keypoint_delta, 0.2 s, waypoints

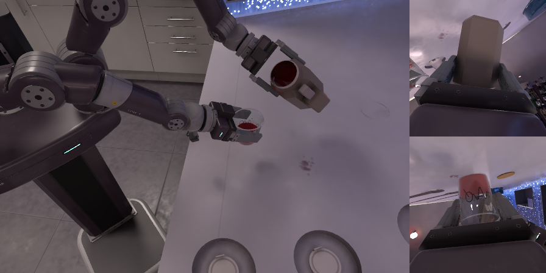R 90 562 505, 86 47 21, -23 -1 97, 77. L 194 479 599, 77 45 -45, 63 -68 37, 92. Camera 683, -5 76 64, 100 6 0

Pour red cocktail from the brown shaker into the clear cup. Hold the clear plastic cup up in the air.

R508511488498498497505500489 L519498514495525515502492501
